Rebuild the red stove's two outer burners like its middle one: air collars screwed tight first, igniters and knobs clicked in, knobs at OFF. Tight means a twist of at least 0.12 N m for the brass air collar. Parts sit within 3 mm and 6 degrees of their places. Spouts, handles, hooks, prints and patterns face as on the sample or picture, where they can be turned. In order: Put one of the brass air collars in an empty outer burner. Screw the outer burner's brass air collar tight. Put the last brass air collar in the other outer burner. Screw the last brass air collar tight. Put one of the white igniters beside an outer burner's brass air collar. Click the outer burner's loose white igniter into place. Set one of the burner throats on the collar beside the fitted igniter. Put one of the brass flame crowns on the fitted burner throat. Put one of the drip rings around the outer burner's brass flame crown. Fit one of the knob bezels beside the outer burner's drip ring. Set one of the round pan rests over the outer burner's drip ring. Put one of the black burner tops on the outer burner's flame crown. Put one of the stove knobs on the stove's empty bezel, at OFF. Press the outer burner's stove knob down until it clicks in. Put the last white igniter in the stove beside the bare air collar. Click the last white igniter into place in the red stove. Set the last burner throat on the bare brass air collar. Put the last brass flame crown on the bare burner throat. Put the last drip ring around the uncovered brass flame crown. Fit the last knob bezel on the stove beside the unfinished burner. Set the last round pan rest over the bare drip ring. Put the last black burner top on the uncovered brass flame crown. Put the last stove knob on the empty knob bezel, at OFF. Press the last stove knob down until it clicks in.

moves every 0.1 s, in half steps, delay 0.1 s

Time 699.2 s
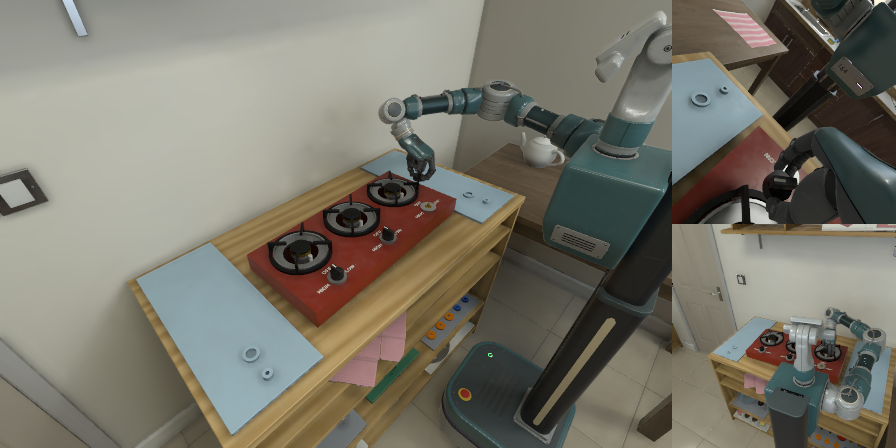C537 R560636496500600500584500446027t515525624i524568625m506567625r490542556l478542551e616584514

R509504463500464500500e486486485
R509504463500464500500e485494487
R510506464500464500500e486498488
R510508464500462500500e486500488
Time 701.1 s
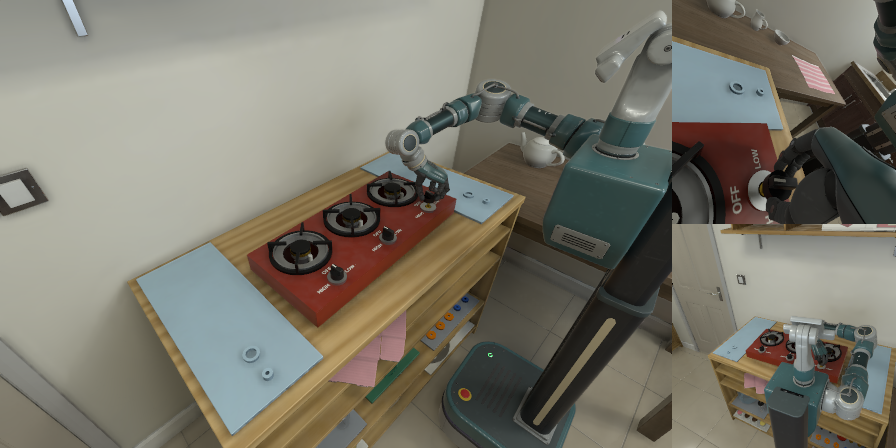C537 R565644477501600501600499504027t515525624i524568625m506567625r490542556l478542551e609583507

R500506497e490488487
R500508500502500499500e493490491
R500508500
R502508499
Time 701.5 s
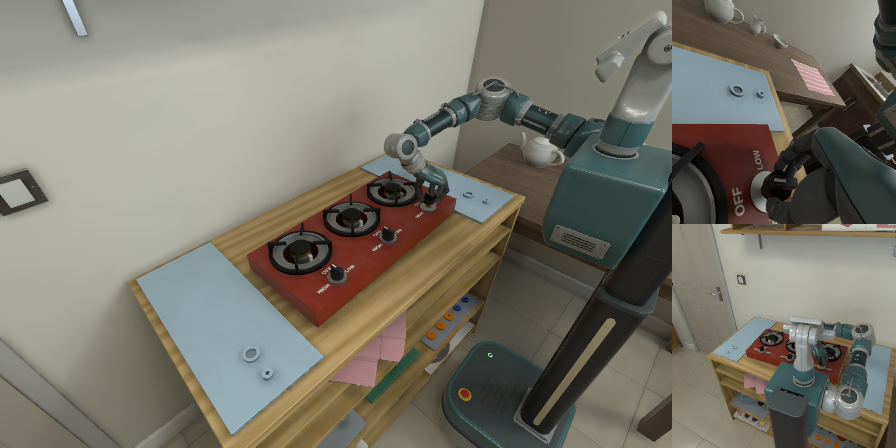C537 R565646478503600504600496504027t515525624i524568625m506567625r490542556l478542551e607580505

R502510499
R500510497
R500508497
R500508497
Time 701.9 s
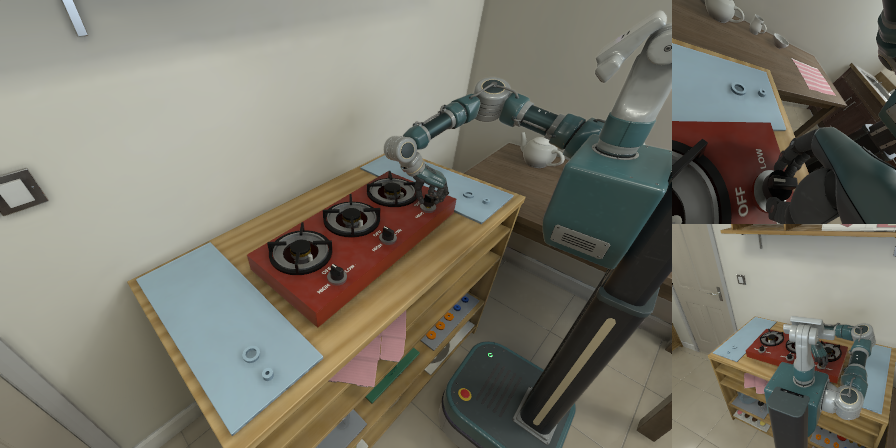C537 R566648478503600504600496504027t515525624i524567625m506567625r490542556l478542551e607581505

hold
hold
Rt502514497r500501500
hold
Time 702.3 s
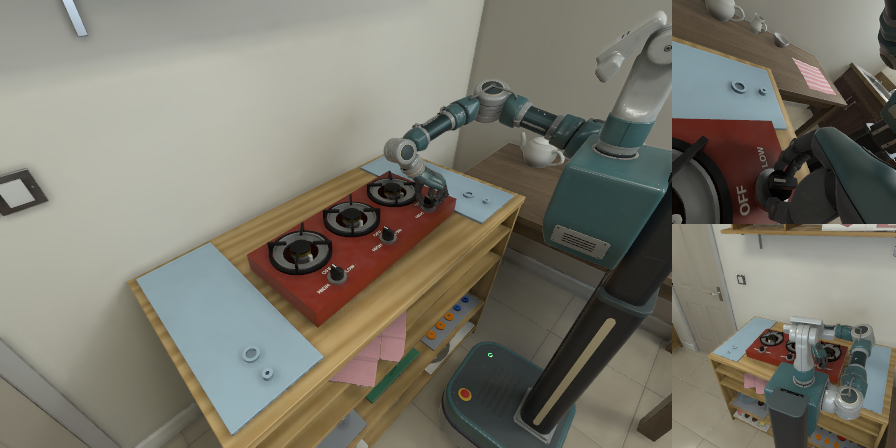C537 R566649478503600504600496504027t515525624i524567625m506567625r490542556l478542551e607582505

Rt502511498i499494499m500495499
Rt500504500i500498500m500498500
Rt500499500i500501500m500501500r500499500
Rt500499500
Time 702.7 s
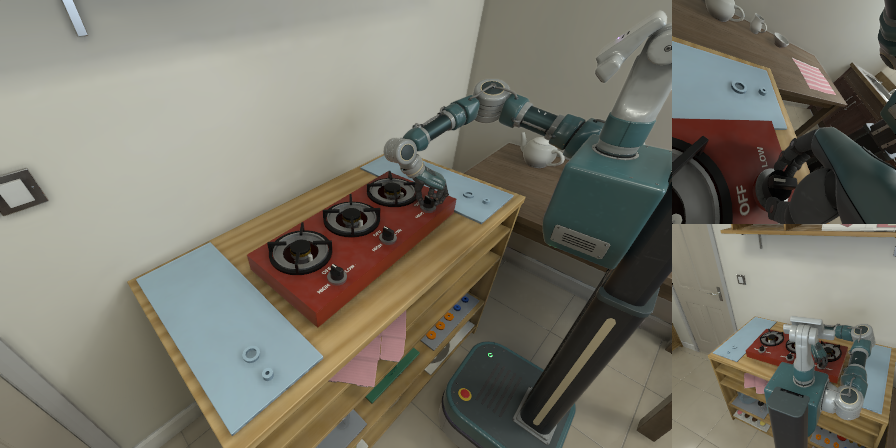C537 R566649478503600504600496504028t516524624i524568626m506567625r490543556l478542551e607582505

Rt500498499i500502499m500502499
Rt500498500i500502500m500502500
Rt500496500i500505500m500506500r500500501l500499501
Rt500497500r500498503
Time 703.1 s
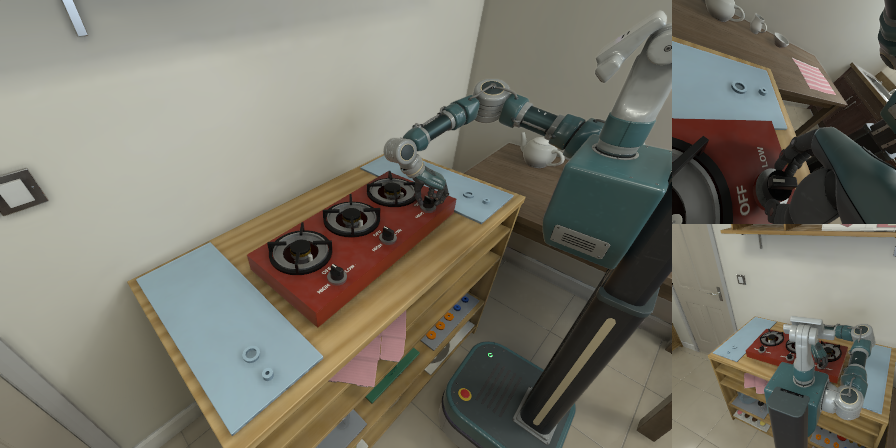C537 R566649478503600504600496504033t515522624i524570625m506569625r490542556l478542551e607582505

Rr500499506l500499504
Rl501499503
Rr500500503l501499506
R502494499498500501500r500500502
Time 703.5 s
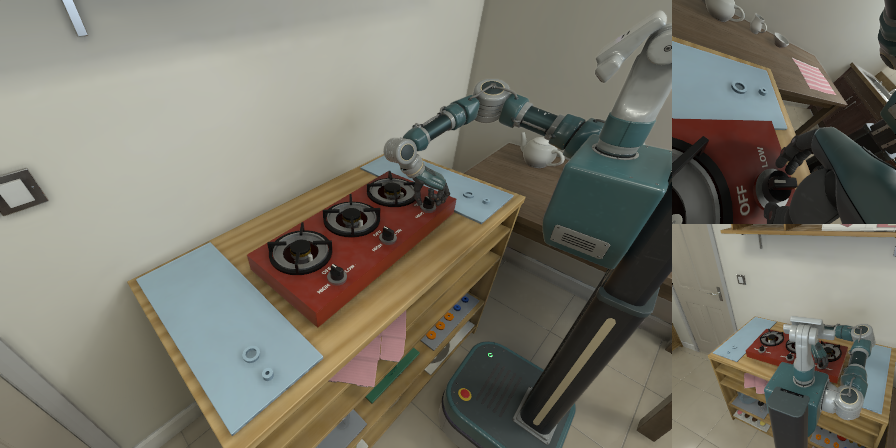C537 R566649478503600504600496504040t515519624i524574625m506574625r490540561l478540554e607582505

R500486500497500502500r500500502l500499504
R500484500495500504500r500500502l500500502
R500486500494500505500r500500502
R502490499r500500502
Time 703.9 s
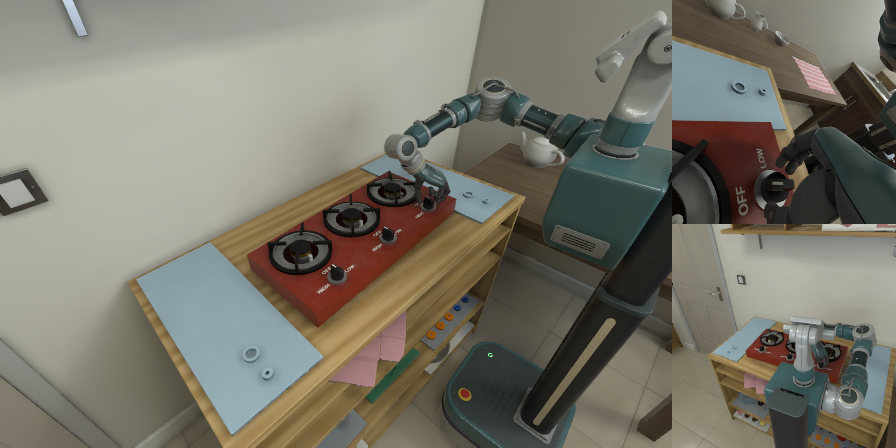C537 R565647478502600502600498504040t515519624i524574625m506574625r490540564l478539559e608581506

hold
R500500497
hold
hold
hold
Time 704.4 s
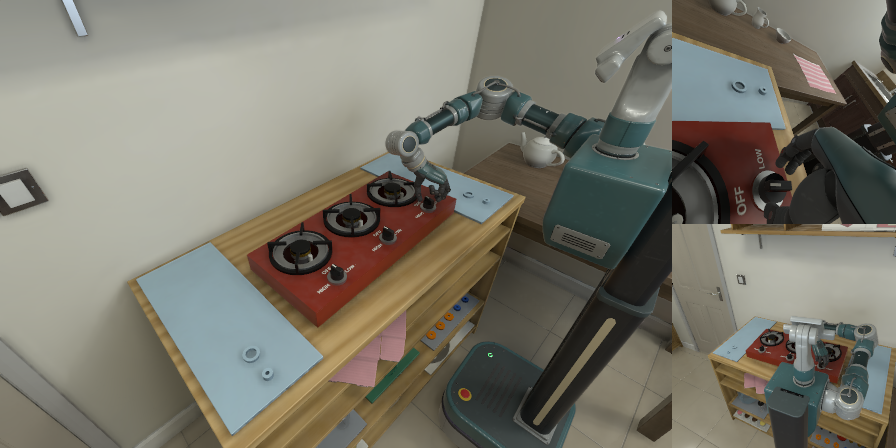C537 R565646478500600500600500504040t515519624i524574625m506574625r490540566l478540559e609580507

hold
R500502497
hold
R500500497
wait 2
R500498497500504500500
R500498497500512500500
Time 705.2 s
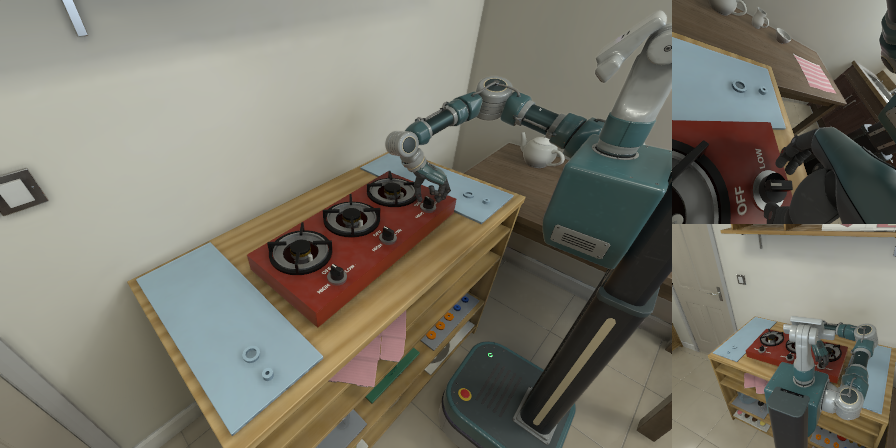C537 R565646478500600500600500504040t515519624i524574625m506574625r490540566l478540559e609581507

R500500497500522500500e502502503
R502500499500532500500
R502500499502544499500
R500500497500554500500e518504517
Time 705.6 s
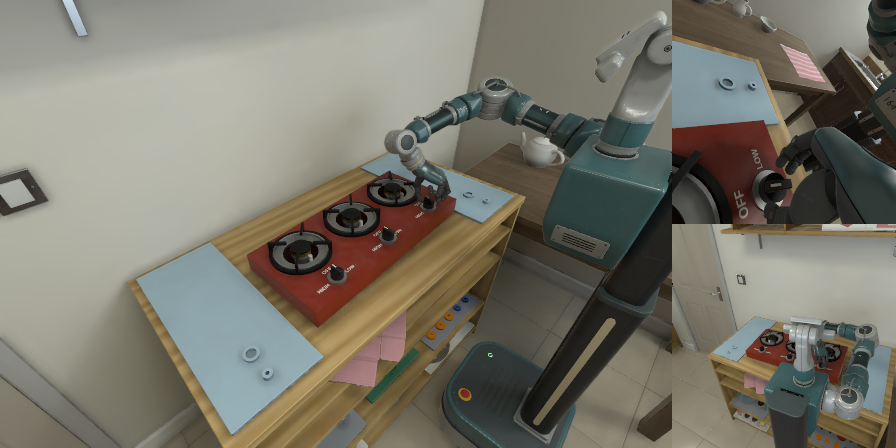C537 R565646478500600500599500489040t515519624i524574625m506574625r490540566l478540559e611581508

R500500497500564500500
R502498499500572500500e531502527
R500498497500580500500
R500498497503584500500e554500537
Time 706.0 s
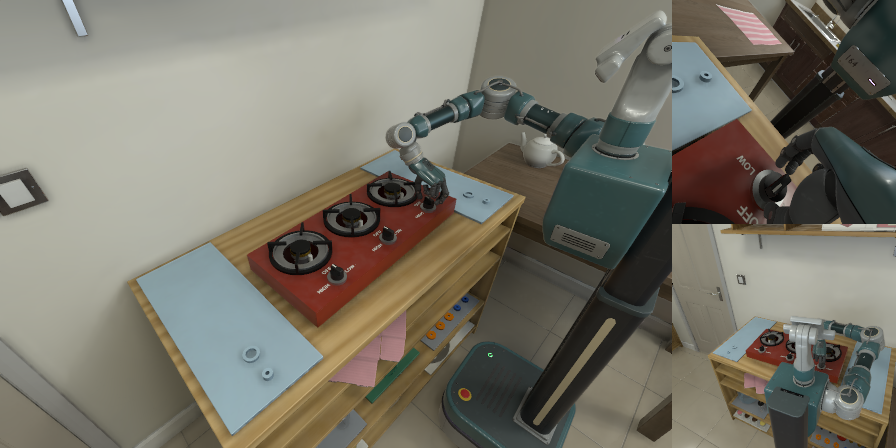C537 R565646478501600500583499444040t515519624i524574625m506574625r490540566l478540559e616582513

R502500499502588499500e562496538
R500498497500592500500
R500500497500594500500e574486534
R500500497501592502500
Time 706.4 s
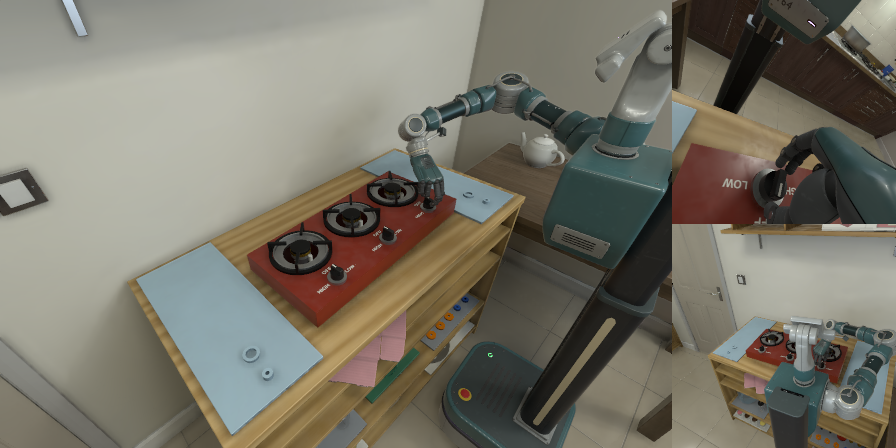C537 R565646478501600500531500405040t515519624i524574625m506574625r490540566l478540559e629581521

R500498497501590502500e574470521
R500498497501586502500
R500500497500582500500
R500500497500576500500e542462498
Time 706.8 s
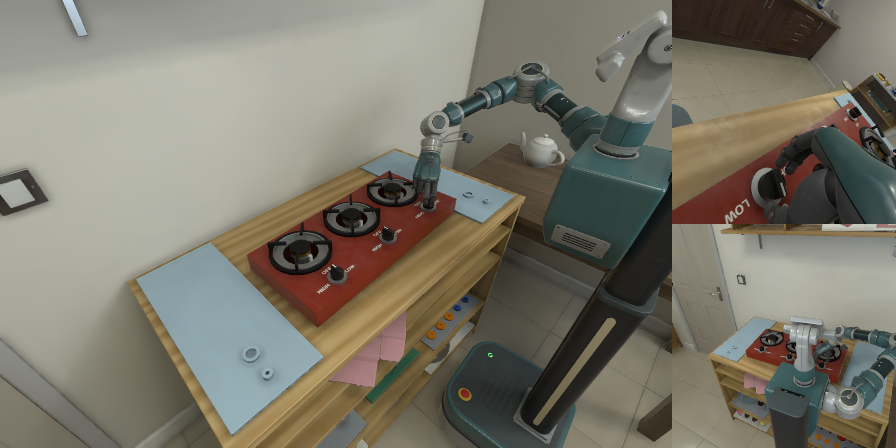C537 R565646478501600500464500407040t515519624i524574625m506574625r490540566l478540559e644574525

R500498497500568500500
R500498497501560502500
R499500496503548500500e502442473
R499500496502538499500e496456475
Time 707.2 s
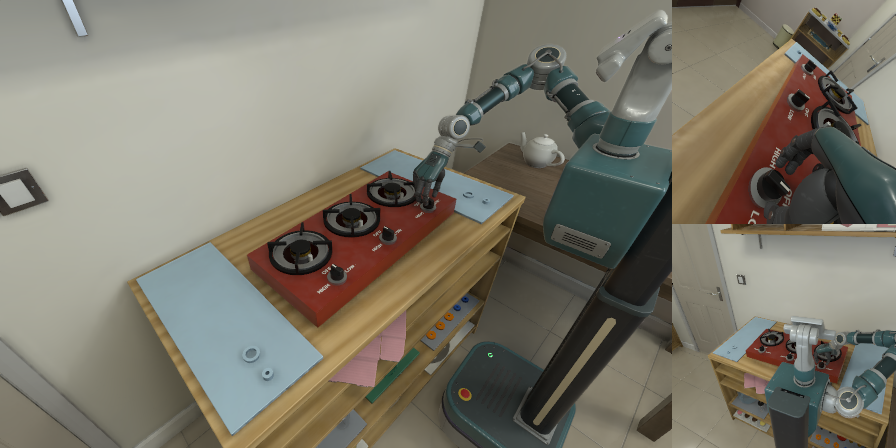C537 R566646479500600500422500437040t515519624i524574625m506574625r490540566l478540559e650562522

R499500498500528500500
R502498499500516500500e497478487
R500498497500508500500
hold
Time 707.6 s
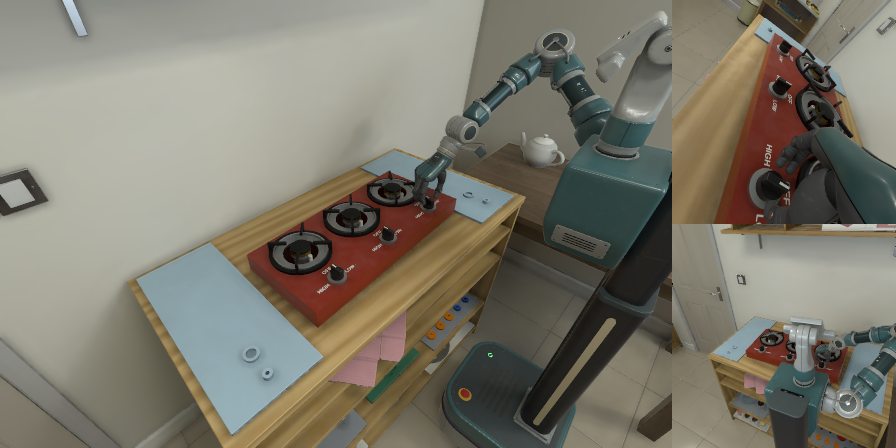C537 R565646478500600500411500455040t515519624i524574625m506574625r490540566l478540559e649554517

hold
hold
hold
R501500494500496500500t500502500i500497500m500497500e504516512
R501500492501492502500t500505500i500495500m500495500e509526518
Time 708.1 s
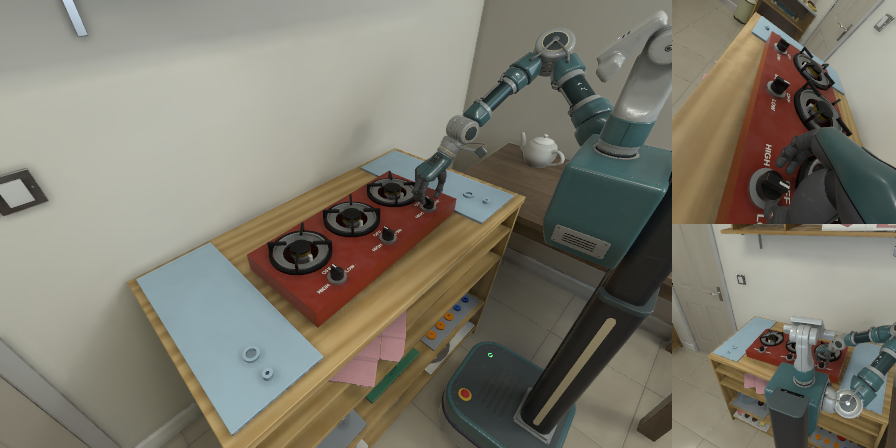C537 R565646478500600500410500456040t515519624i524574625m506574625r490540566l478540559e649553517

R502500493501492502500e509530518
R502500493501492502500t500504500i500495500m500495500e508528517
R501500494t500503500i500495500m500495500
Rt500503500
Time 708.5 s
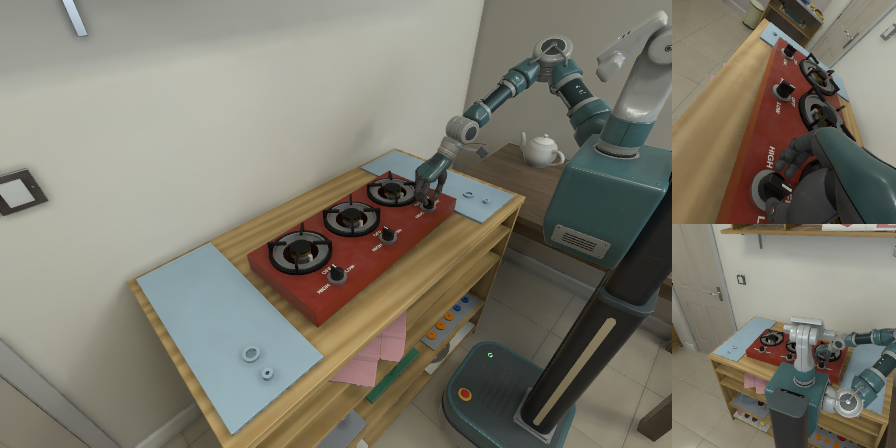C537 R566646478499600500413500451029t515524624i524568625m506568625r490540566l478540559e650558520

Rt500503500
Ri500499500m500499500
Rt500501500i500498500m500498500
Rt500504500i500495500m500495500
hold
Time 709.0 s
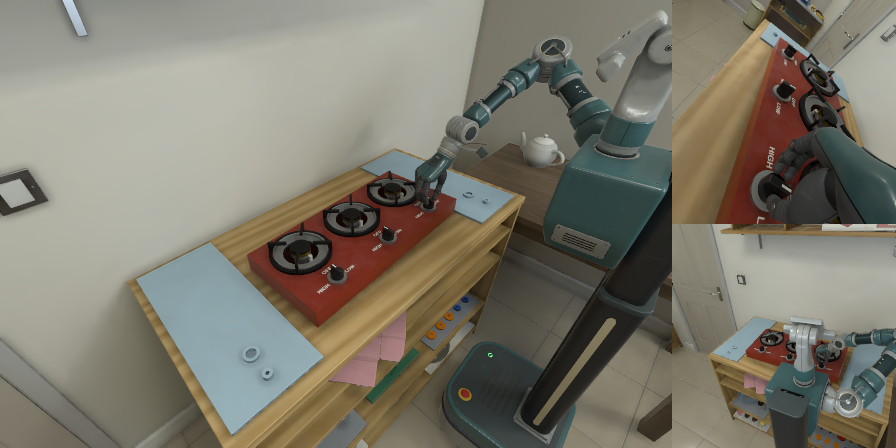C537 R566646478499600500413500451023t515527624i524565625m506565625r490540566l478540559e650559521

Rt499504500i500495500m500495500
Rt499504500i500495500m500495500
Rt500504500i500495500m500495500
Rt500504500i500494500m500499500
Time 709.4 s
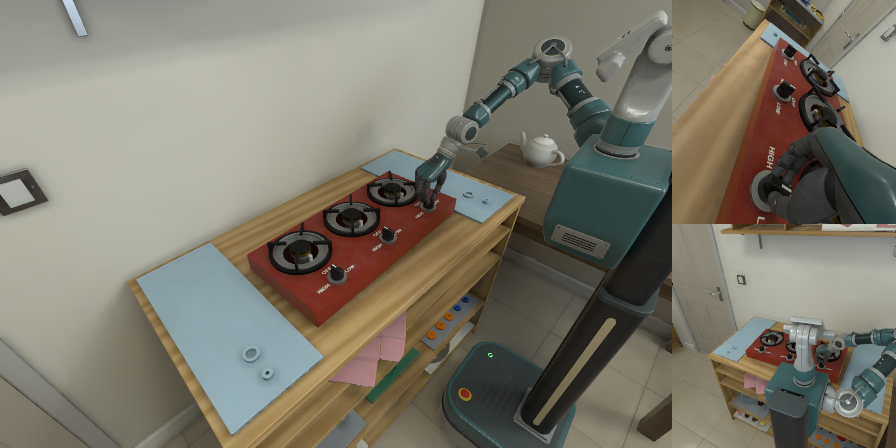C537 R566646478499600500413500451012t515531624i524559626m506559625r490540566l478540559e650559521

Rt500502500i499500500m500501500
Rt501506498i499497498m500496498
Rt501512496i498494497m499492497r500500497l501500498
Rt502516494i498490496m499490495
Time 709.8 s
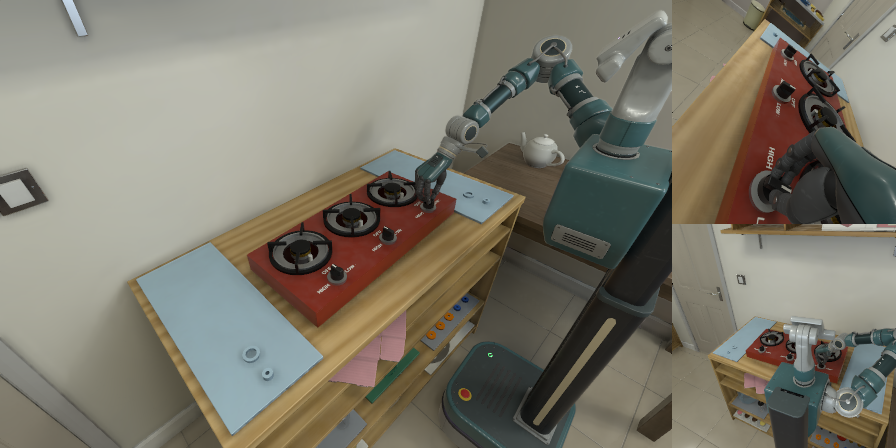C537 R566646477499600500413500451009t515534624i524557626m506558626r490540566l478540559e650559521

R500500497500496500500m499491496r500500497l501500497
R500500497500490500500r500500497
R500498497500484500500l500500498
R500498497500478500500r500500497l500500498
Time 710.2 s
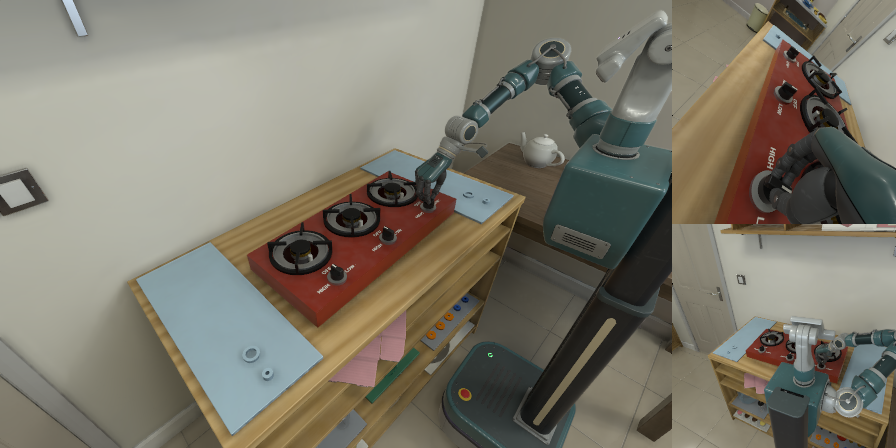C537 R566646477499600500415500448007t515535624i523557625m506557625r490540562l479540556e651561522

R500500497500474500500
R500500497500474500500t501515495r500501497l500501498
R500500497500482500500
R500500497500490500500r500501498l500501498
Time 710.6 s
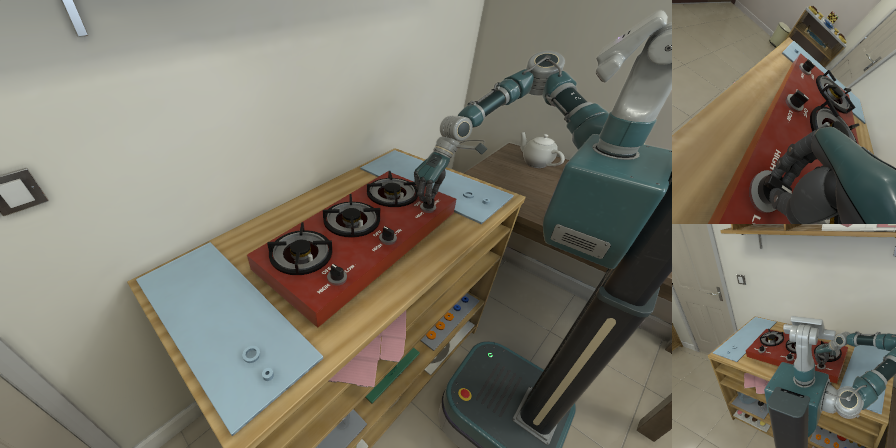C537 R566646477499600500426500433007t515535624i523557625m506557625r490540559l479540554e652570526

R500498497500494500500
Rr500501498l500501498
hold
hold
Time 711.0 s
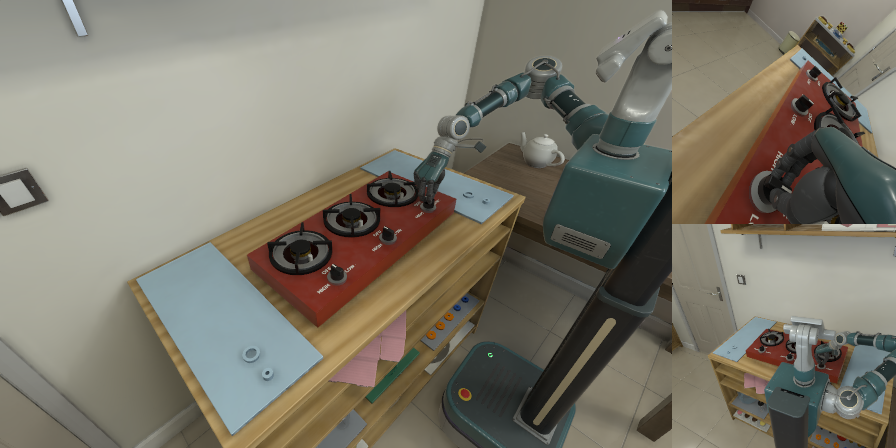C537 R566646477499600500429499429007t515535624i523556625m506557625r490541557l478541552e652573527

R500504497r499502499
R500508497
R500510497
R500512497
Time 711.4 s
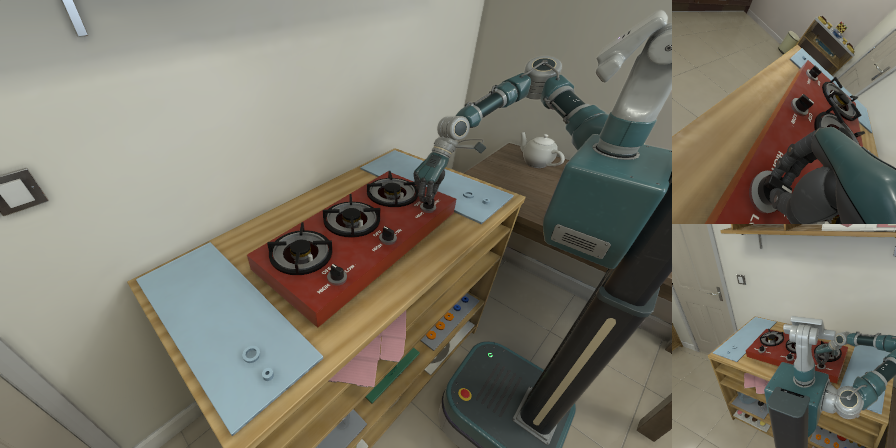C537 R566647477499600500429499429006t515535624i523556625m506557625r490543556l478542551e652573527

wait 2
R500508497
R500504497
R500502497
R500498497
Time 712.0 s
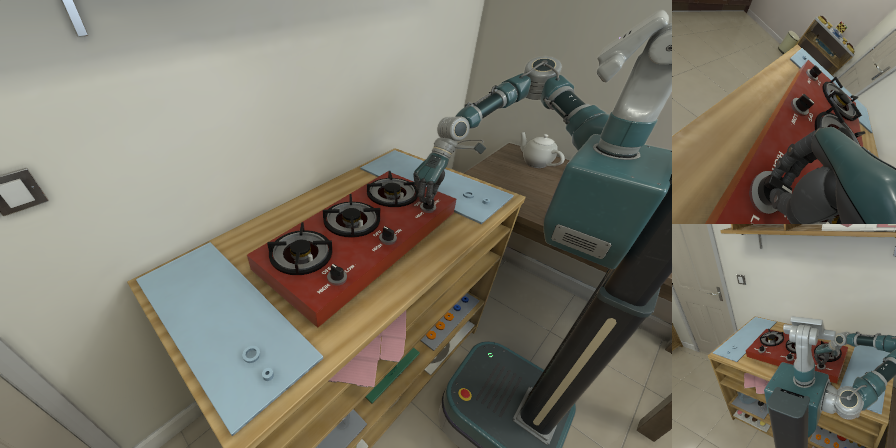C537 R565647477499600500429499429006t515535624i523556625m506556625r490543556l478542551e651573527

R500496497
R500494497
Re498494497
hold
hold
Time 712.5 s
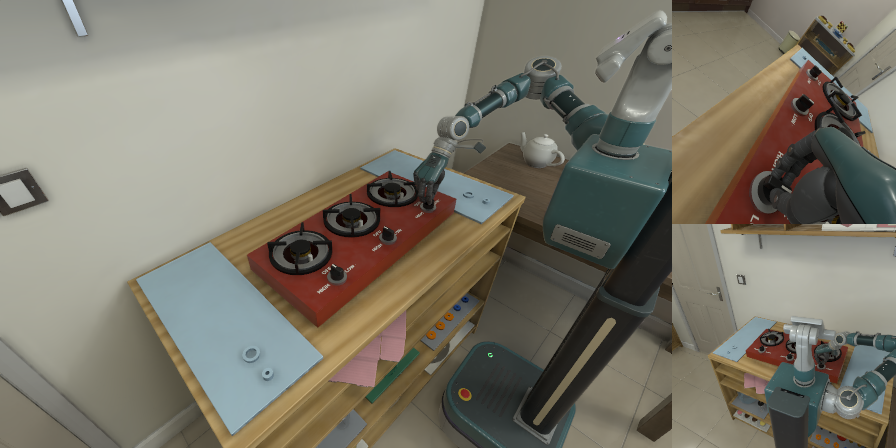C537 R565647477500600500429499429007t515535624i523556625m506557625r490543556l478542551e651572527

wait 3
R500492497
hold
hold
Rt500512496i499493498m500493497
Rt500505499i500497499m500497499
Rt500499500i500501500m500501500
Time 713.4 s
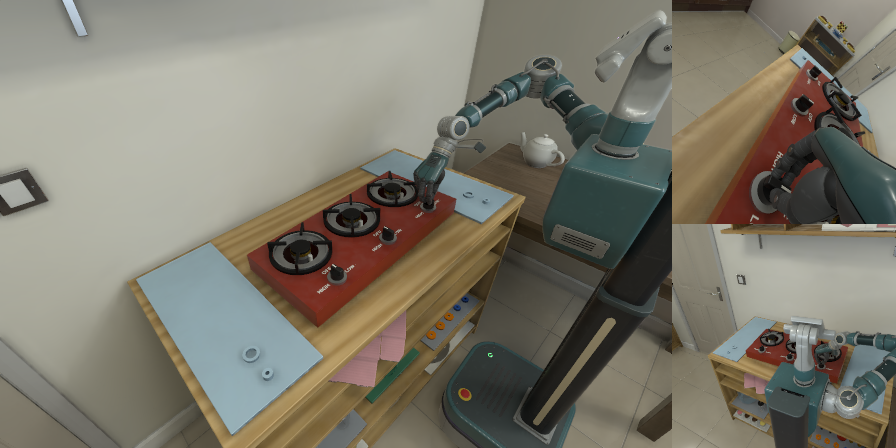C537 R565646477499600500429499429007t515535624i524557626m506557626r490543556l478542551e651572526

Rt500499500
R499494496502500499500t500499500i499502500m500502500
Rt500498500i500502500m500502500
R500502497t500495500i500506500m500506500r500499501l500500501
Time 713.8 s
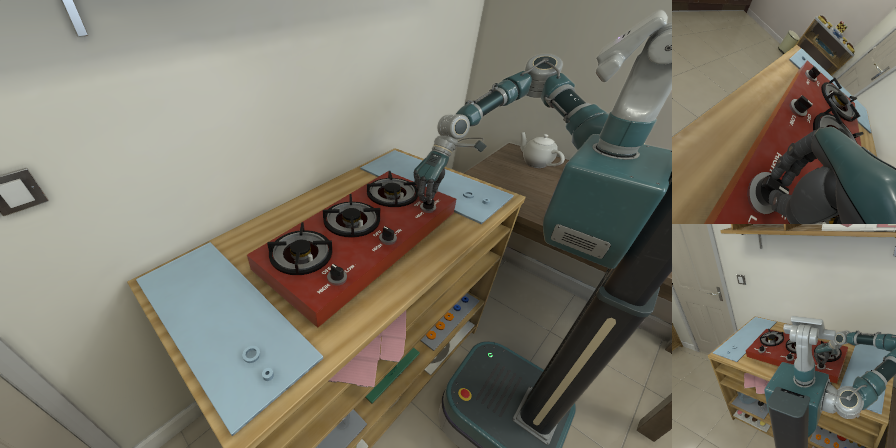C537 R565645477499600500429500429011t515532624i523559626m506559626r490543556l478542551e651571526

Rt500490500i500511500m500511500r500498504l501498503
Rt500485500i500516500m500516500l501497504
Rt500486500i500515500m500515500r500499506l500499503
Rl501498503
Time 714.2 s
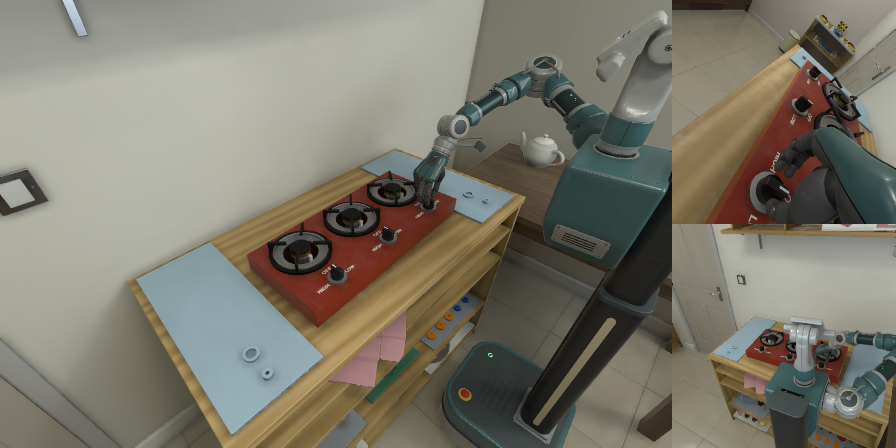C537 R565646477500600500429500429037t514520624i523572626m506573626r490541559l479539554e651571526

Rl501500504
Rr500500502l501500504
Rt501500500r500500502
R500498497r500500502
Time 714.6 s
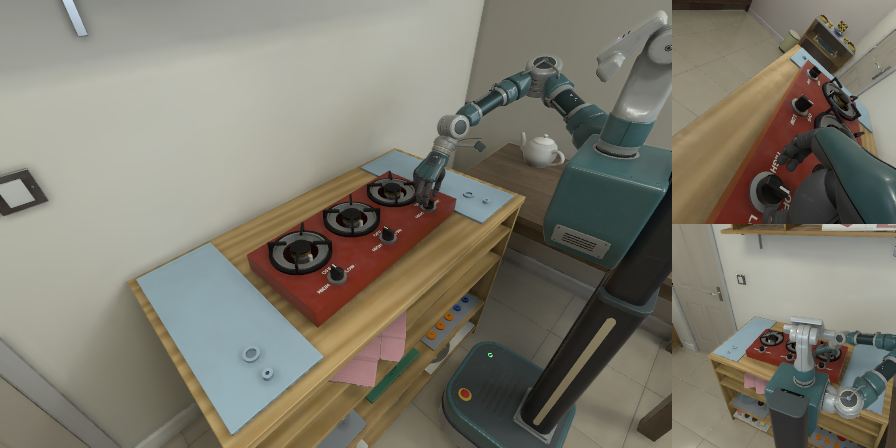C537 R565646477500600500429500429050t514514624i524579626m506579626r490541564l479539559e651571526

R500490497
R499476498r500499501
R499454498r500499501
R500434500
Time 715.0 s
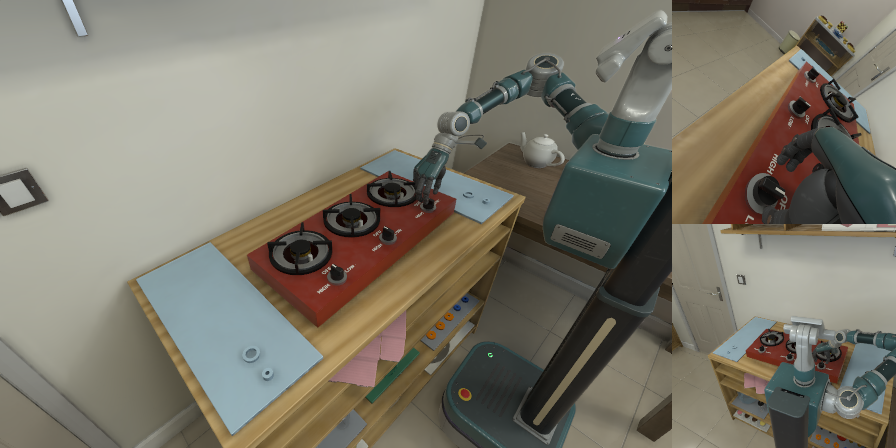C537 R565642477500600500429500429049t515514624i524579626m506579626r490540565l479539559e652571526

R500424500e517474492
R498426501e513472490
R499444498e508480494
R499466498
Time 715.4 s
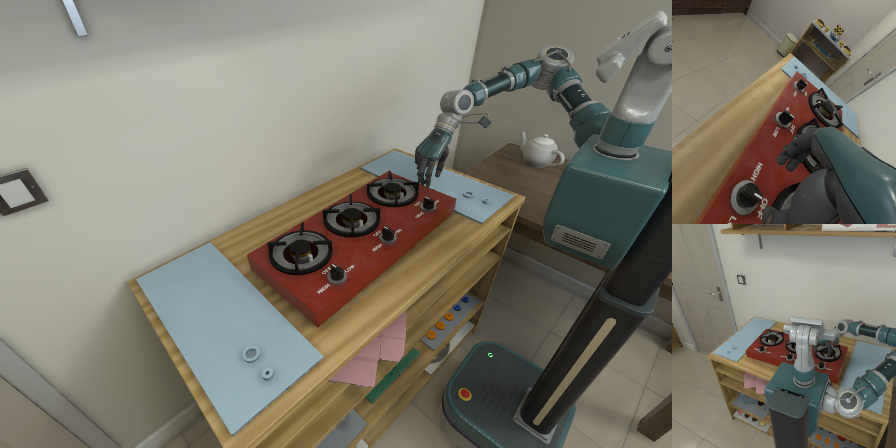C537 R565626478499600500429500429049t515514624i524579626m506579626r490540566l479539559e655565525

R499484498
R500494497
hold
hold
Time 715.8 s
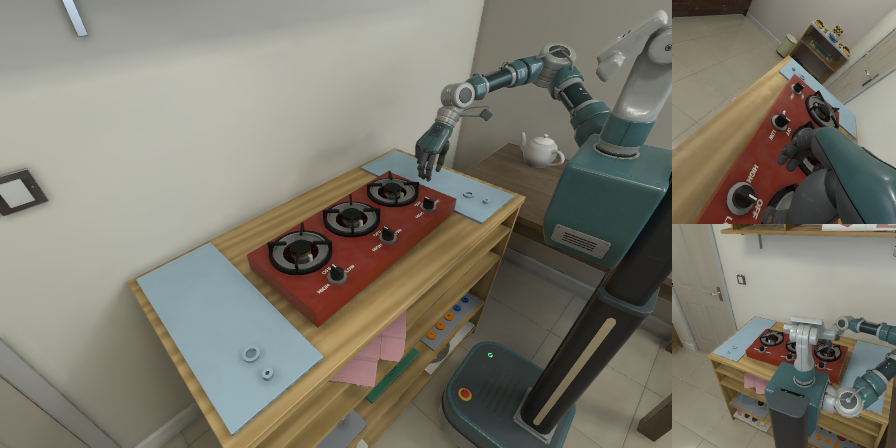C537 R565623478500600500429500429049t515514624i524579626m506579626r490540566l479539559e656564524

hold
hold
R499502496
R499504496
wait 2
R500500497
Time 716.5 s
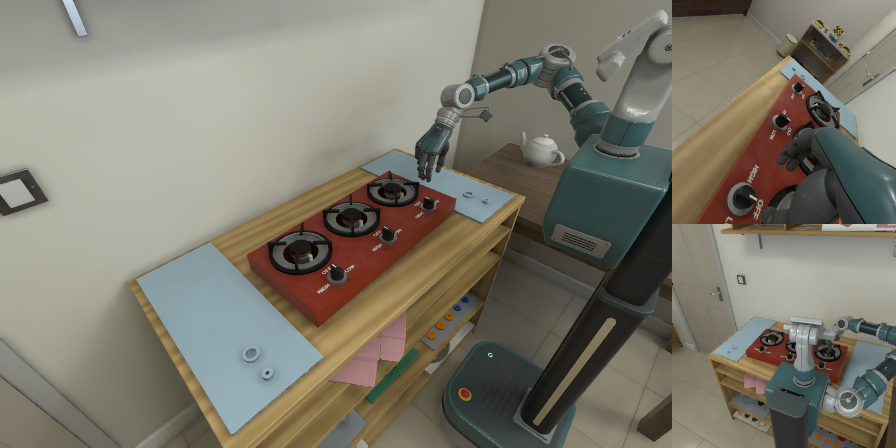C537 R565624478500600500429500429049t515514624i524579626m506579626r490540566l479539559e655564524

hold
hold
hold
hold
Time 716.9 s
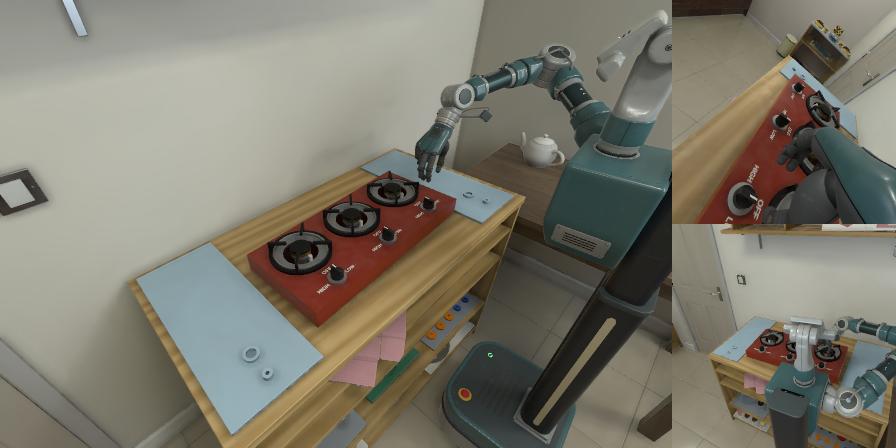C537 R565624478500600500429500429049t515514624i524579626m506579626r490540566l479539559e655564524

hold
hold
hold
hold
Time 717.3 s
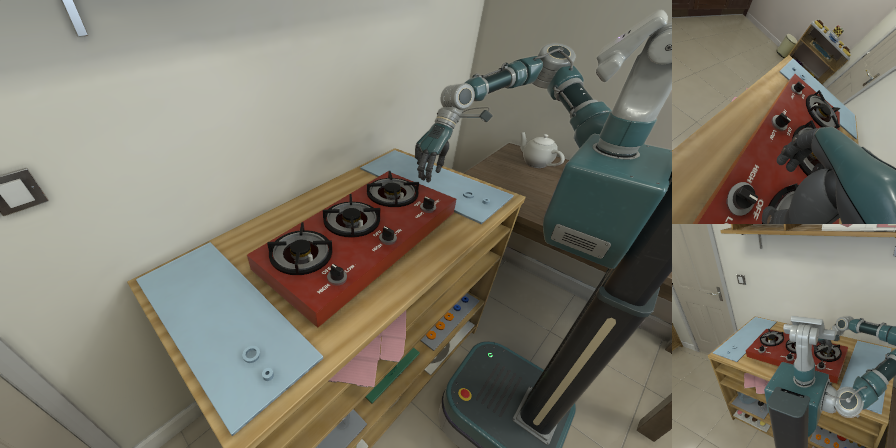C537 R565624478500600500429500429049t515514624i524579626m506579626r490540566l479539559e655564524

done
